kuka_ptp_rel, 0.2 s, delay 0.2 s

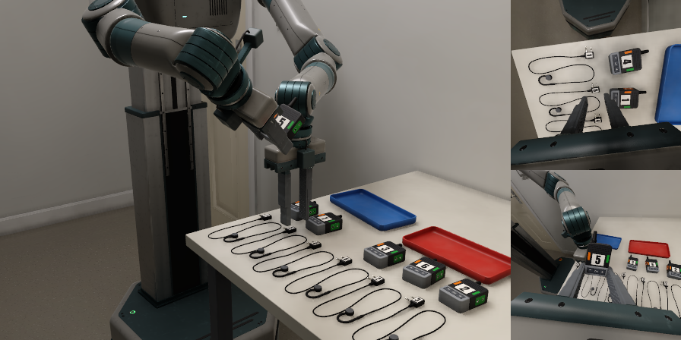R joints 71 27 -57 32 -71 105 -85, 717 -254 260, -29 71 -64, 95 13 -28, 49. L joints 54 -9 -67 54 45 -89 52, 631 -122 44, 0 0 -100, 6 100 0, 40. Torso joints 833. Camera 1460 -879 529, -75 58 -32, 62 78 -2

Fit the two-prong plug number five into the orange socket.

R: GRIP(39.3)
L: PTP_REL {A1 -0.46, A2 -0.18, A3 -0.25, A4 -1.18, A5 -0.25, A6 1.06, A7 -1.01}
L: GRIP(31.9)
